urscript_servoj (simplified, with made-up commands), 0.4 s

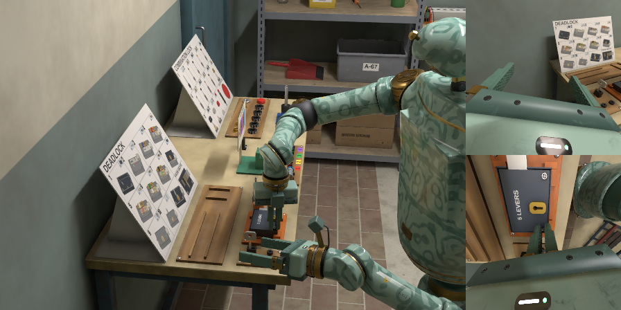R joints 74 32 -78 101 108 -115 19, 467 -128 39, 0 -1 -100, -100 7 0, 8. L joints 19 23 -7 114 66 -45 151, 579 178 179, 83 -56 -7, -55 -78 -30, 110. Torso joints 324. Base. Camera 812 1299 966, -15 -89 -44, -99 17 -1
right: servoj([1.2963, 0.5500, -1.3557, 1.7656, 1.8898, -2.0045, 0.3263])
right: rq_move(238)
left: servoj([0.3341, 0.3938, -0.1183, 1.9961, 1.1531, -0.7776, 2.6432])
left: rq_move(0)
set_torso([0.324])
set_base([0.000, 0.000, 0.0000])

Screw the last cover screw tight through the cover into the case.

right: servoj([1.3867, 0.5606, -1.4768, 1.7601, 1.8970, -1.8949, 1.2277])
right: rq_move(255)
left: servoj([0.3352, 0.3932, -0.1186, 1.9960, 1.1521, -0.7788, 2.6445])
set_base([0.000, 0.000, -0.0003])
